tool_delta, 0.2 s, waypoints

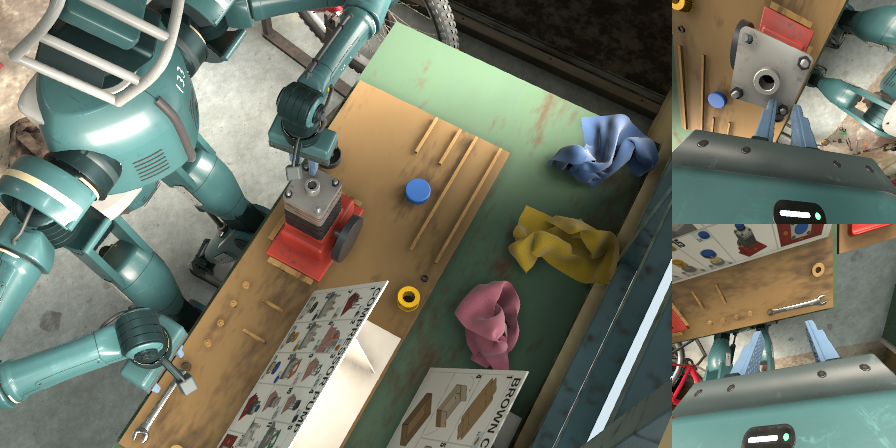R -295 1481 393, -1 100 1, -51 1 -86, 58. L -66 1468 766, 0 100 0, -93 0 37, 21. Base. Camera 1696, -1 91 40, 100 1 0

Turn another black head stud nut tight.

R500500500 L499499500500500439500 B500500500
